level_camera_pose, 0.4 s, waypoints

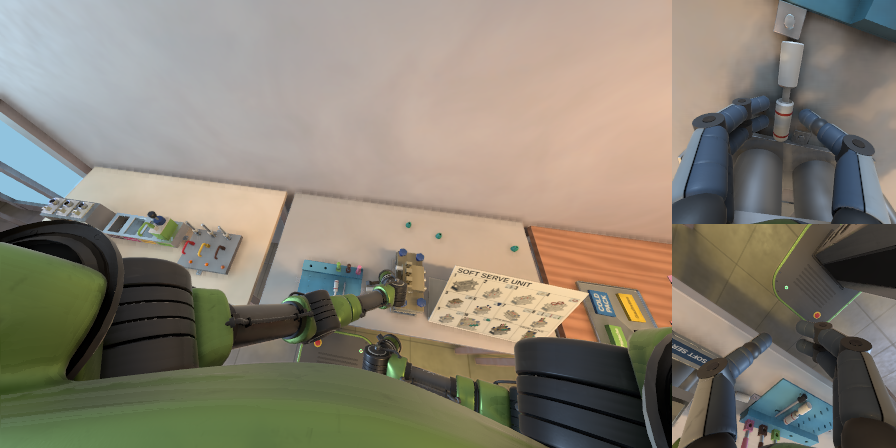R 166 947 25, 0 100 0, -82 0 -58, 26, tips 0 -22 145, 12 21 147, -12 21 146. L 204 1011 260, 0 100 -1, -1 1 100, 32, tips 0 25 145, 12 -24 146, -12 -24 146. Base. Camera 1022, 0 86 51, 100 0 0
R542737256500600500418500442026t500500500i500500500m500500500 L551753315500600499499501600032t500500500i500500500m500500500 B500500500

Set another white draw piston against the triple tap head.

R541737256m500501500 L538753315500600500501500600032i500499500m500501500
